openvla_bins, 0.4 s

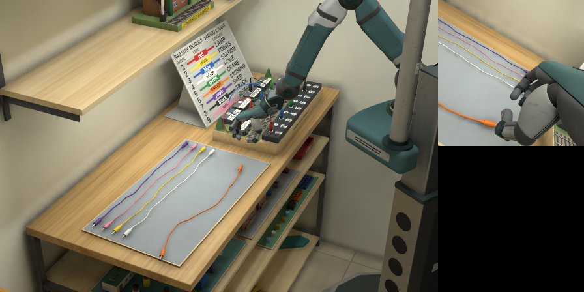R 81 -12 2264, -14 95 29, -89 -25 39, 11, tips 18 29 107, 17 65 108, 6 43 74. Base. Camera 2102, 0 -85 -52

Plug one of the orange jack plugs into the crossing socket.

127 165 147 130 126 125 29 128 128 128 128 128 128 128 128 128 128 128 128
